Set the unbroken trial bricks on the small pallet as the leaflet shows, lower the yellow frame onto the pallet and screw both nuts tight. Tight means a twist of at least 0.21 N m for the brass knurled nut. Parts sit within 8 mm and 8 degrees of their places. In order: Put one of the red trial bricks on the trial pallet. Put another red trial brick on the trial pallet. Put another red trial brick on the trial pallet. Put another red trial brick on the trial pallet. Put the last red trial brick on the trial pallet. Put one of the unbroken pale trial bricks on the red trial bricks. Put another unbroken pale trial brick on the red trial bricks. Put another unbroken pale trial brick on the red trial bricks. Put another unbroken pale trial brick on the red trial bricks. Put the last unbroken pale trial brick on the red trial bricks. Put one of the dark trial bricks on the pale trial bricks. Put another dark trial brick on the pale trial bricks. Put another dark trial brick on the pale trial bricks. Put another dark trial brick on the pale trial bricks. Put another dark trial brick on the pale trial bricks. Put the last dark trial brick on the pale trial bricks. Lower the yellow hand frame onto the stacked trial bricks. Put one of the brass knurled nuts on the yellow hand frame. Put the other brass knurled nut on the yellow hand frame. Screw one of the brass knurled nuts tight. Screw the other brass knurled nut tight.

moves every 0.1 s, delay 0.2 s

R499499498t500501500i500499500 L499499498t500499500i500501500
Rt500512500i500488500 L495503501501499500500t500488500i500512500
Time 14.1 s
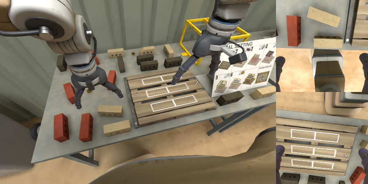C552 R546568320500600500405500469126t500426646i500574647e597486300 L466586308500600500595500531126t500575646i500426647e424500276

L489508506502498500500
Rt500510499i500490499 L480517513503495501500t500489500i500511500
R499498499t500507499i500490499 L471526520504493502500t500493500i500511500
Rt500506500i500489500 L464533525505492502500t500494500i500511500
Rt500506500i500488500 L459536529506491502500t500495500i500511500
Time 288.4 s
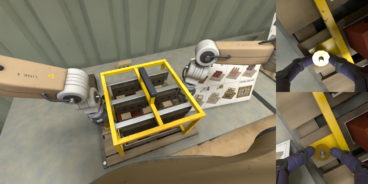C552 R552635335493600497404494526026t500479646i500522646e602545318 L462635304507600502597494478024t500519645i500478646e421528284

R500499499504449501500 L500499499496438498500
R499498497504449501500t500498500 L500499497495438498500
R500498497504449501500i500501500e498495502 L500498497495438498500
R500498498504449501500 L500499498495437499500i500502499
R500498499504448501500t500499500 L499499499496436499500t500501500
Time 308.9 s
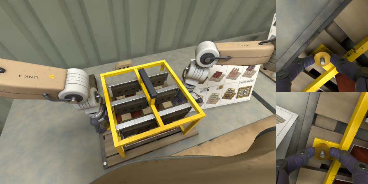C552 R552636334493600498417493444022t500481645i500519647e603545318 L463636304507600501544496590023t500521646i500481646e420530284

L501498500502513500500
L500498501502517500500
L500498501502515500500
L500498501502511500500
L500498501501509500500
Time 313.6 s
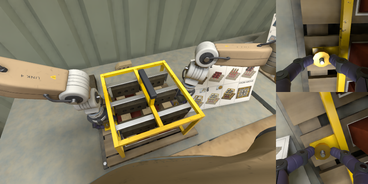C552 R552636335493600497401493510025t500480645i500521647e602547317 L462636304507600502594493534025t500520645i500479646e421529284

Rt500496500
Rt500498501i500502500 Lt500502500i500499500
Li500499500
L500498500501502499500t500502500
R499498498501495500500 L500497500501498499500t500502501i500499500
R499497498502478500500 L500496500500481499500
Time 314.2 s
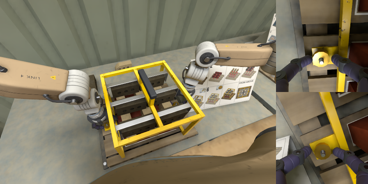C552 R552636334492600497401493511037t500473646i500527647e602547317 L462636304507600502594493533033t500525645i500475646e421529284

R499496498503460501500 L500495499498462499500
R499494499504450501500 L499493499497453499500
R499493499504448501500 L499492498496450499500
R500492499504448501500 L499491498496450498500
R500492498504449501500e499491502 L498490498497456499500t500503500i500497500
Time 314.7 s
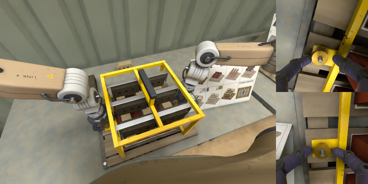C552 R552635334493600498407492465036t500473646i500526647e602546317 L462635305507600503572492569036t500527646i500474646e419531283

R500492498504447501500 L493484496498472499500
R500491499503452501500t500497500i500503500 L488480495499489500500
R506486501502471501500 L485477494
R511480502501489500500 L483477493e484479493
R513476500e509484496 L473474489
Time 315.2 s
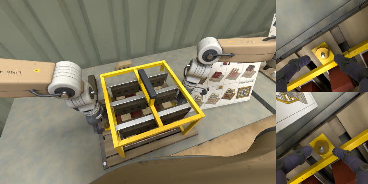C552 R552632334492600498471495405037t500473646i500527647e603542318 L460628304507600503520495598041t500529646i500472647e412530282

R513475496e510479494 L463473486
R520469491 L463478486
R530463486e527471478 L472486489
R539461483e532470470 L486493494
R539465483e530477468
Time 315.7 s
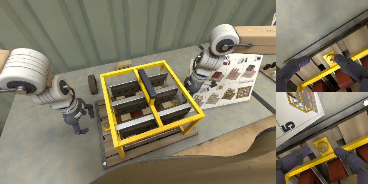C552 R559620334492600498480497402042t500470646i500529647e610534313 L446616299507600503520495598042t500529646i500471647e399520275

R531474485e520489475
R520481490e513497484
R509490495
hold
hold
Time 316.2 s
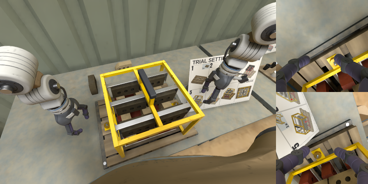C552 R576606327492600498480497402042t500470646i500529647e623525299 L443615298507600503521496598042t500529646i500471647e396519273

hold
hold
hold
R499498498
R498498498
hold
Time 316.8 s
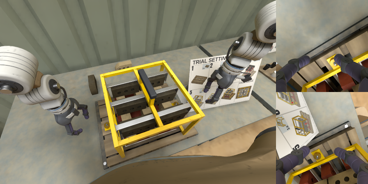C552 R577605327493600498480496402042t500470646i500529647e623525299 L443615298507600503520496598042t500529646i500471647e396519273

hold
hold
hold
hold
hold
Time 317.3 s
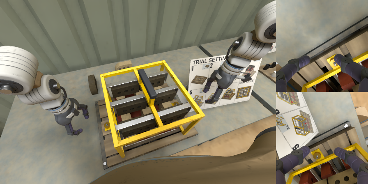C552 R576605327493600498480496402042t500470646i500529647e623525299 L443615298507600503520496598042t500529646i500471647e396519273

hold
hold
hold
hold
hold
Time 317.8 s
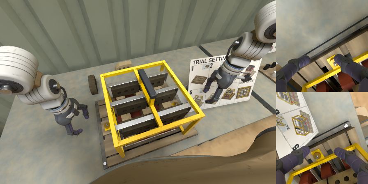C552 R576605327493600498480496402042t500470646i500529647e623525299 L443615298507600503520496598042t500529646i500471647e396519273

done
